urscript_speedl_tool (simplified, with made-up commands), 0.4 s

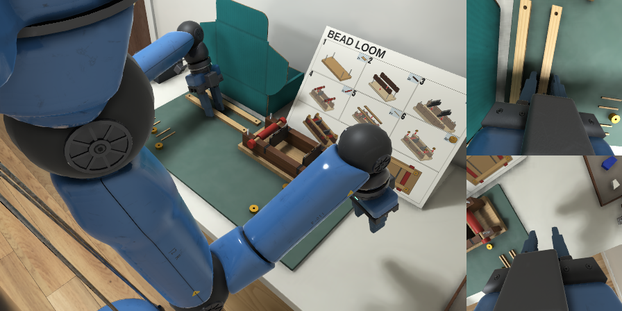R 253 602 453, 29 94 16, 47 0 -88, 32. L -63 708 932, 27 93 -27, -71 0 -71, 31. Base. Camera 734, -1 69 72, 100 1 0

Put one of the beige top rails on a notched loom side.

right: speedl(in_tool([0.000, 0.000, 0.000, 0.00, 0.00, 0.00]), a=5)
right: rq_move(169)
left: speedl(in_tool([0.001, -0.001, -0.001, 0.00, 0.00, 0.00]), a=5)
left: rq_move(254)
set_base([0.000, 0.000, 0.000])
